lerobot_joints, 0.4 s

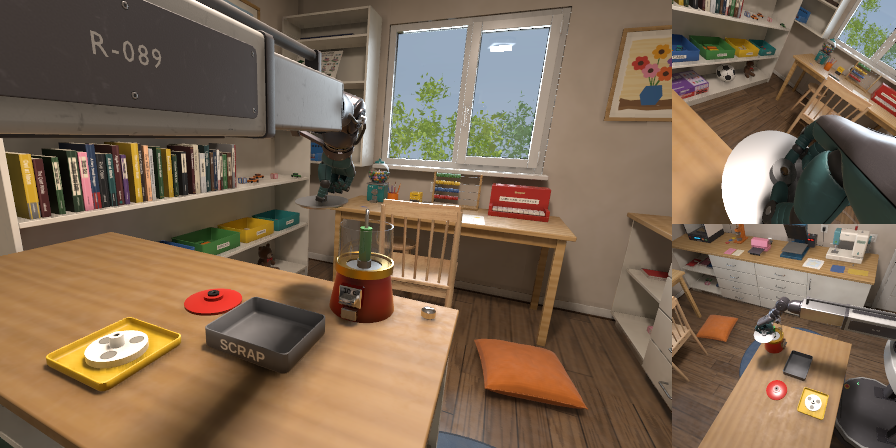R joints 4 91 197 19 -57 -13, 828 27 239, -3 20 -98, 99 13 0, 5, tips 17 29 105, 18 66 105, 7 32 70, -8 29 65, -16 31 57. Torso joints 701. Base. Camera 82 -237 380, 93 28 -24, 30 -95 4
{"j1.pos": 3.7, "j2.pos": 91.0, "j3.pos": 197.1, "j4.pos": 19.3, "j5.pos": -57.0, "j6.pos": -12.9, "grip.pos": 6, "thumb_x.pos": 17.1, "thumb_y.pos": 28.5, "thumb_z.pos": 104.5, "index_x.pos": 17.8, "index_y.pos": 65.8, "index_z.pos": 104.6, "middle_x.pos": 6.9, "middle_y.pos": 32.1, "middle_z.pos": 70.1, "ring_x.pos": -7.6, "ring_y.pos": 28.9, "ring_z.pos": 64.6, "little_x.pos": -16.4, "little_y.pos": 30.6, "little_z.pos": 56.5, "t1.pos": 700.7, "forward.pos": 0.0, "left.pos": 0.0, "turn_left.pos": 0.0}

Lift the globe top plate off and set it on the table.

{"j1.pos": -3.2, "j2.pos": 86.6, "j3.pos": 209.2, "j4.pos": 15.8, "j5.pos": -50.7, "j6.pos": -6.6, "grip.pos": 0, "thumb_x.pos": 18.2, "thumb_y.pos": 41.5, "thumb_z.pos": 98.3, "index_x.pos": 19.7, "index_y.pos": 54.9, "index_z.pos": 99.3, "middle_x.pos": 6.8, "middle_y.pos": 32.1, "middle_z.pos": 70.0, "ring_x.pos": -8.0, "ring_y.pos": 28.3, "ring_z.pos": 63.2, "little_x.pos": -16.5, "little_y.pos": 31.0, "little_z.pos": 58.0, "t1.pos": 700.7, "forward.pos": 0.1, "left.pos": -0.1, "turn_left.pos": 0.0}
